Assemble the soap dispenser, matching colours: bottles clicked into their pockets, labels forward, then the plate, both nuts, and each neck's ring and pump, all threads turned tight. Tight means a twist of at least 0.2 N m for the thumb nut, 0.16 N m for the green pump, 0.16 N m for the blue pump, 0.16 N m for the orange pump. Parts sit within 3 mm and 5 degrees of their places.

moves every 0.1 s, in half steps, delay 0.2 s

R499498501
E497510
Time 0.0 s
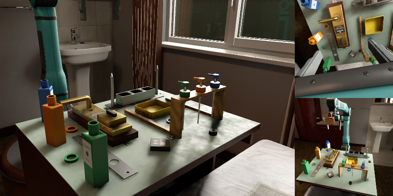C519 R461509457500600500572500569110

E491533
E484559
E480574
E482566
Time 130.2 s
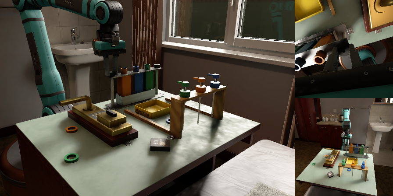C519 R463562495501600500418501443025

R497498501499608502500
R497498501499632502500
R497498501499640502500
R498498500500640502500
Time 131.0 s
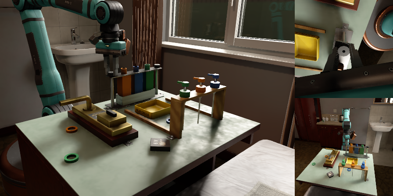C519 R463562495500600500418501557025

R496498502500642500500
R497498501500640500500
R496498501500640500500
R496498502500640500500
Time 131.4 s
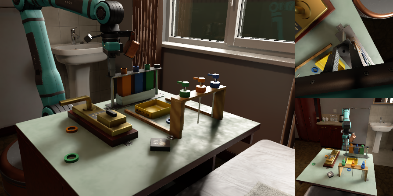C519 R463562495500600500487501599025

R496498501500642500500
R496498501500642500500
R497498502500642500500
R496498501500640500500
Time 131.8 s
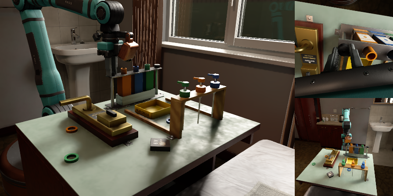C519 R463562495500600500564500577025

R496498502500640500500
R497498503500642500500
R497498504500642500500
R496498502500642500500
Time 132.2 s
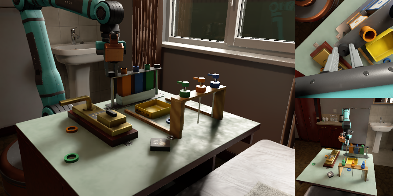C519 R463562494500600500600500506025

R497498503500640500500
R497498504500640500500
R497498502500640500500
R497498503500642500500
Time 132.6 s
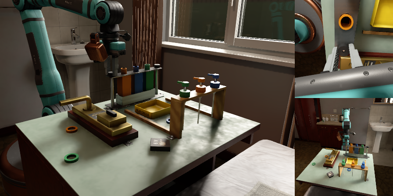C519 R463563495500600500572500431025

R499498502500642500500
R498498501500642500500
R498498502500616500500
R498498502500572500500
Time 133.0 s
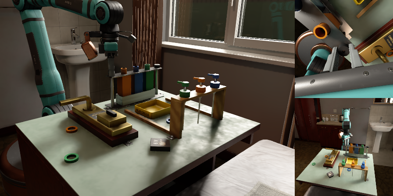C519 R463563495500600500498500400025

hold
hold
hold
R498498501
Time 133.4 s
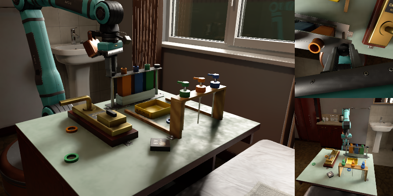C519 R463563495500600500458500409025

R498498501500500500510
hold
hold
hold
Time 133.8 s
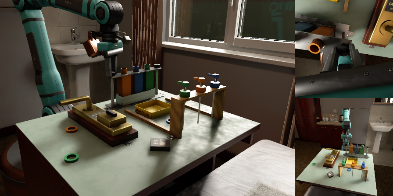C519 R463563495500600500457500409035

R498498501500494500500
R498498501500458500500
R498498501500418500500
R499498503500386500500
R499498502500374500500
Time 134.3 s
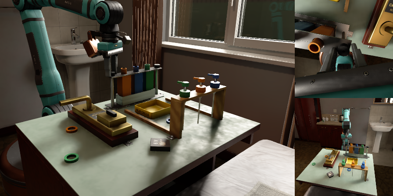C519 R463563495500600500469500405035

R498498502500370500500
R498498502500370500500
R499498502501370498500
R499498502501370498500
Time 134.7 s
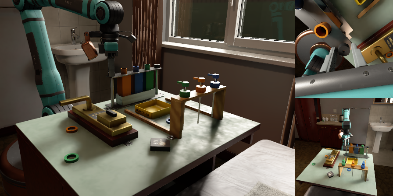C519 R463563495500600500540501408035

R499498502498370499500
R498498501499370498500
R498498501499370498500
R498498501500372500500
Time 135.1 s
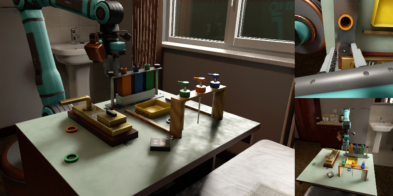C519 R463563495500600500592500461035

R498498500500372500500
R498498500500370500500
R499498502500370500500
R499498502501370498500
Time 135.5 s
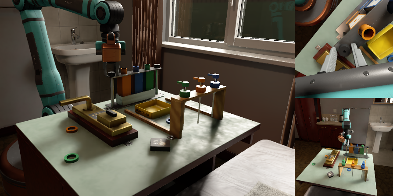C519 R463563495499600500594500535035

R499498502501370498500
R499498501501370499500
R498498501500370500500
R498498501500372500500
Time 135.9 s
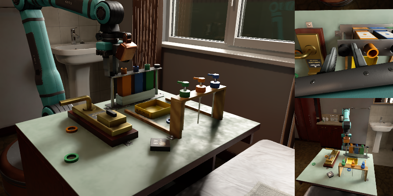C519 R463563495500600500543500590035

R498498500500372500500
R498498500500378500500
R500498502500412500500
R499498502
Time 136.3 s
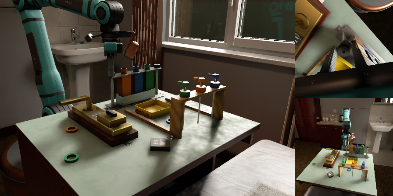C519 R463563495499600500469500595035

R499498502501484498500
R499498502501496498465
hold
hold
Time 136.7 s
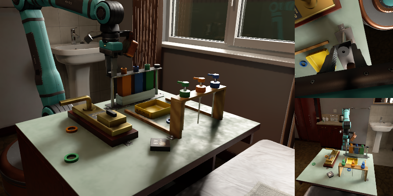C519 R463563495500600500443500582035

hold
R498498503500508500500
R498498503500542500500
R498498503500582500500
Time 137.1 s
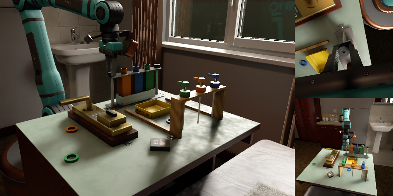C519 R463563495500600500443500582025

R497498501500612500500
R497498501500624500500
R498498501500628500500
R498498502500630500500
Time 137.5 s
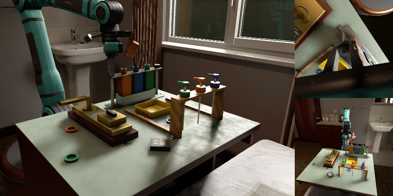C519 R463563495500600500494500600025

R498498502500630500500
R498498501501628502500
R498498501501628502500
R498498501500628500500
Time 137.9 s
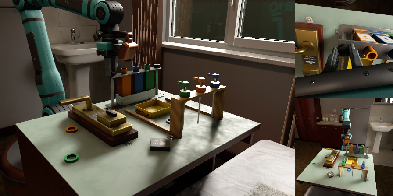C519 R463563495500600500564500577025

R497498500500628500500
R497498501500628500500
R497498501500628500500
R498498502500620500500
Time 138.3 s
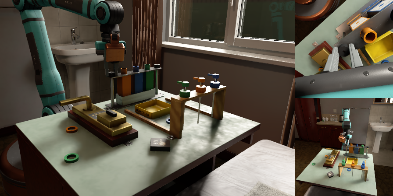C519 R463563495500600500599500512025

R496498500500586500500
R496498501500548500500
hold
hold
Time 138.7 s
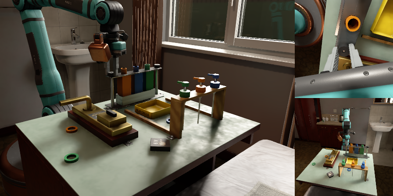C519 R463563495500600500591500460025

hold
hold
R496498502501502502511
hold
hold
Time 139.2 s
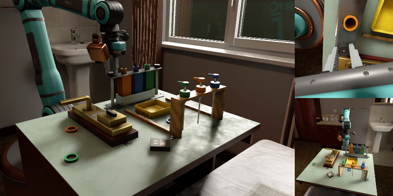C519 R463563495500600500590500457027

hold
hold
hold
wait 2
R499500503
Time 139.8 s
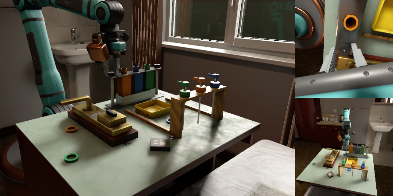C519 R463563495500600501590501457036

hold
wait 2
R499486498
R495476494499496498504
R489468481499488498500
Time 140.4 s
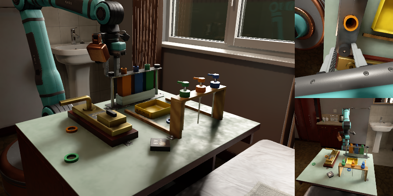C519 R463562495499600501590501457036

R481468465500478500505
R473480446500468500500
R466498434500460500500
R461510427500456500500
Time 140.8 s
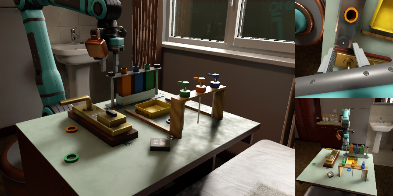C519 R460558490500600501594500467043

R460516426500456500500
R461518424498456500500
R461518425498454500500
R459520423498454500500
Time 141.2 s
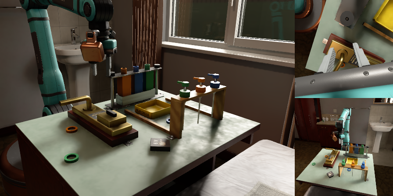C519 R454560477500600501600500492043

R461520423500454500503
R460520424498454500500
R461518425498454500500
R459518425498454500500
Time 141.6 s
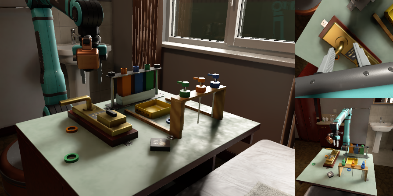C519 R448564464500600501598500519046

R460520425500456500500
R462524426499456502500
R464528429499458502500
R468546438497462501500
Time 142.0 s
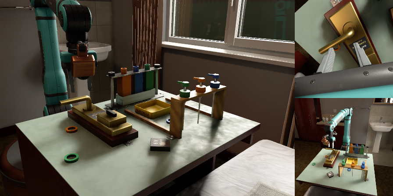C519 R441568451500600501590500544046

R473568450498470499503
R481590464500478500500
R487600476500486500500
R492588487
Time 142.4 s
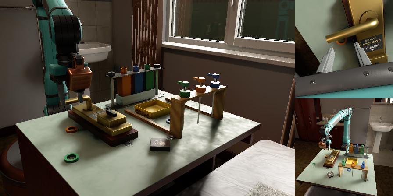C519 R436578441500600501580500561049

R495564496498496499500
R497532500
hold
hold
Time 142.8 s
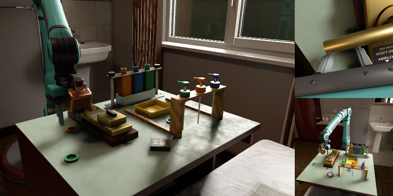C519 R435591439500600501577500564049

hold
R500506500
R500514500499500502500
R500524500
R499526502
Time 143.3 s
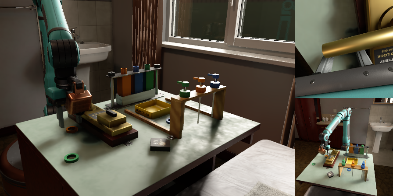C519 R436592439500600500577500564049

R499522502
R499516502
R500508503
hold
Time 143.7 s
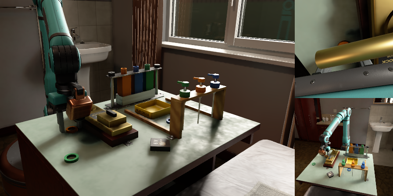C519 R435596439499600500577501564049

hold
R499498502500500500460
R499498502500500500460
R499498502500500500463
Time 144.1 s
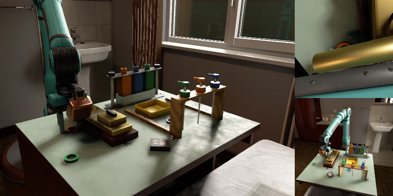C519 R436597439499600500577500564037

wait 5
R500484500
R500464500
R499430502
R499402504
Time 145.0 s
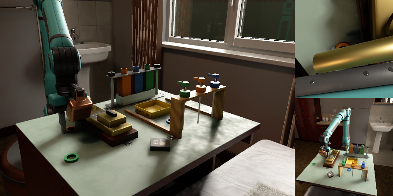C519 R436596439499600500577500564037

R502382507
R507378514
R519392534
R531412557
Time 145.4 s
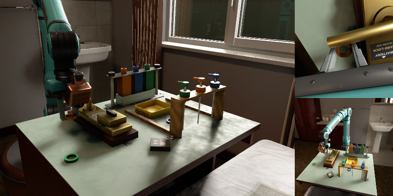C519 R436580440500600500577501564037

R548436583500502500500
R557452601
R564462612
R566466615500502500500
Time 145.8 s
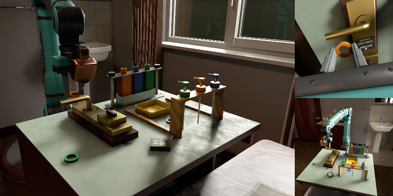C519 R442566449499600499578501563037

R566468615
R567468615503504500500
R566468616
R568470617
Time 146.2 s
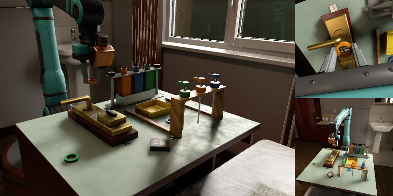C519 R453560468499600499578502562037

R569472617501502498500
R567478616
R562490609500502500500
R556500598
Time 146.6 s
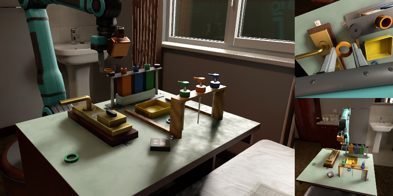C519 R464555488498600499579502561037

R541508574501502498500
R526512548501502498500
R512510524
hold
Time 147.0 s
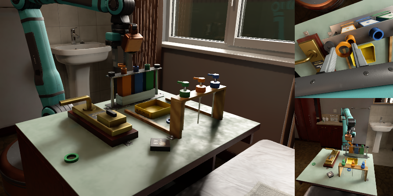C519 R473555503498600499580502560037

hold
hold
R499500502
R500502500
R500506500
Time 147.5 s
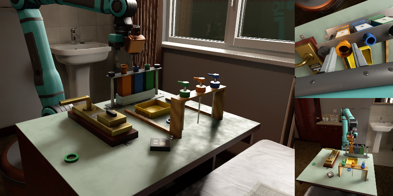C519 R474556505499600500580501560037

R500510500
R499510502
R499510502
hold
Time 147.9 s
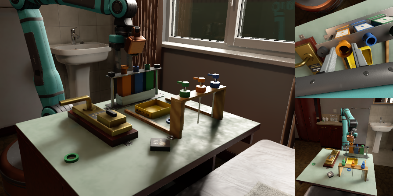C519 R474558505499600500580501560037

hold
hold
hold
R499504502
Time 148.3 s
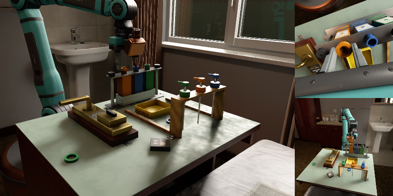C519 R474559505499600500580501560037

R499510502
R499516502
R497518500
R497516500
R497512500
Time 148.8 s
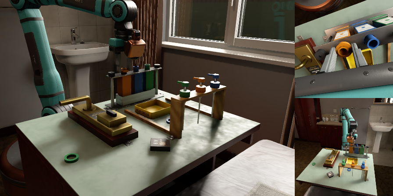C519 R474561505499600500580501560037

R499506502
hold
hold
R499500502500500500513
hold
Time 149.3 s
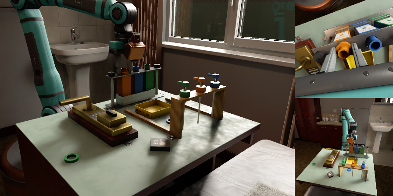C519 R474563505499600500580501560037

hold
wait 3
R500486500
R498472496498500499500
R492456477495502496500
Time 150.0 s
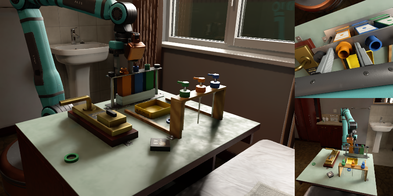C519 R474563505499600500580501560050

R486452452490502493503
R480466420486502489500
R476486395481502486500
R472508380477502483500
